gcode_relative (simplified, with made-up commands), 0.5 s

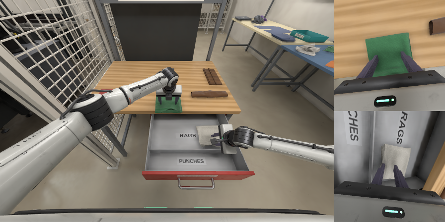R 452 -278 771, 43 0 -90, 90 0 43, 33. L 656 -9 879, 38 1 -93, 0 -100 0, 84. Base. Head 0 49. Camera 148 0 1371, 66 0 -75, 0 -100 0

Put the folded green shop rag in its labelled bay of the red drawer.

T1 G91 G1 X-0.4 Y7.2 Z44.9 A0.0 B-2.1 C0.0 S35.6
